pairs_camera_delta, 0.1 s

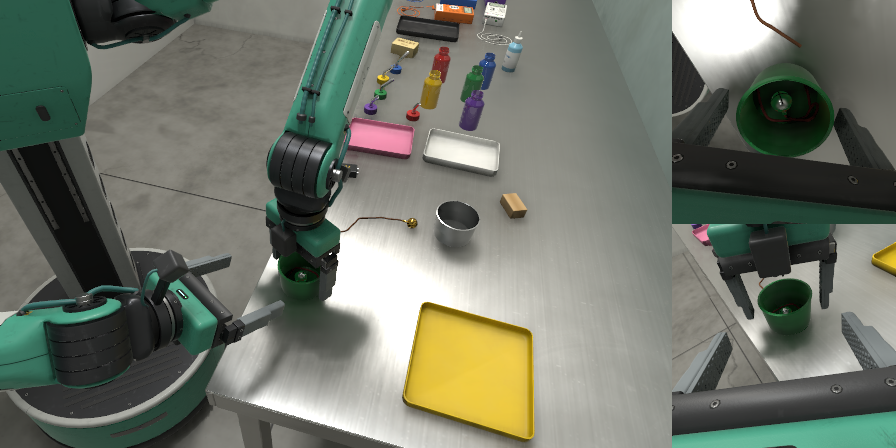R -122 84 627, 62 -18 76, 72 52 -46, 104. L -55 74 719, -6 71 70, 70 54 -47, 100. Camera 597, 6 -71 -71

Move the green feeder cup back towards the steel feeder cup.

R: position x=+0 y=+0 z=+0 | L: position x=+0 y=+0 z=+0 grip=-33
